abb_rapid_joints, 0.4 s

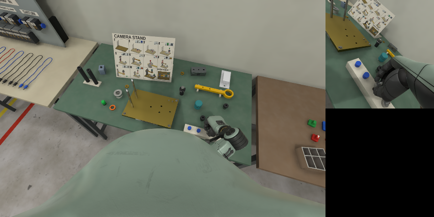R joints 59 -2 112 31 -89 -55, 383 -286 77, 0 -1 -100, 100 1 0, 13, tips 20 38 149, 31 70 150, 8 70 150, -14 49 71. Torso joints 780. Base. Camera 96 -5 882, 49 -3 -87, -6 -100 0
MoveAbsJ [59.4,-2.5,112.5,31.1,-89.2,-54.5], vmax, fine, tool0;
g_MoveTo 12.6;
Set_thumb [19.5,38.3,148.6];
Set_index [31.2,70.0,149.9];
Set_middle [7.7,69.9,149.7];
Set_ring [-13.5,49.4,70.5];
Set_torso [780.0];
Set_base [0.0,0.0,0.0];

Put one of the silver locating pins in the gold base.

MoveAbsJ [46.5,-3.2,118.3,25.9,-88.1,-41.7], vmax, fine, tool0;
g_MoveTo 0.0;
Set_thumb [20.7,52.0,144.9];
Set_index [29.8,62.8,147.1];
Set_middle [8.1,63.7,146.8];
Set_ring [-13.5,51.2,67.8];
